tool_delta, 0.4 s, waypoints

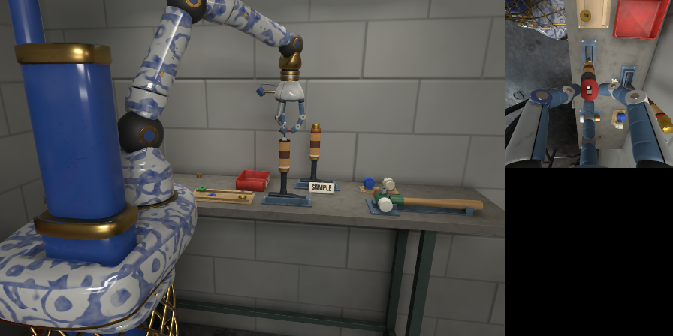R 112 178 1047, -1 100 0, 64 0 77, 24, tips 0 -22 147, 20 12 146, -13 7 147. Base. Camera 431, 0 28 96, 100 1 0

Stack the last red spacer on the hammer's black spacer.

R499500515501502500485t500505498i495495498m501499499 B500500500
